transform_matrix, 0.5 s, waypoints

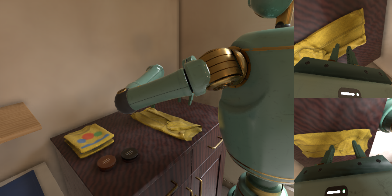R 422 110 126, -2 18 -98, -88 -47 -6, 55. L 499 273 117, 34 -3 -94, 91 -25 34, 24. Base. Camera -337 598 487, 89 -31 -35, -35 -93 -6
right matrix: 0.469 -0.883 -0.024 0.422 -0.868 -0.465 0.175 0.110 -0.166 -0.061 -0.984 0.126; gripper: 0.055
left matrix: 0.246 0.907 0.342 0.499 0.968 -0.251 -0.031 0.273 0.058 0.339 -0.939 0.117; gripper: 0.024
base: 0.000 0.000 0.000

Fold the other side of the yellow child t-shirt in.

right matrix: 0.469 -0.883 -0.025 0.422 -0.867 -0.465 0.176 0.110 -0.167 -0.061 -0.984 0.126
left matrix: 0.606 0.628 0.489 0.585 0.681 -0.727 0.090 0.263 0.412 0.278 -0.868 0.087
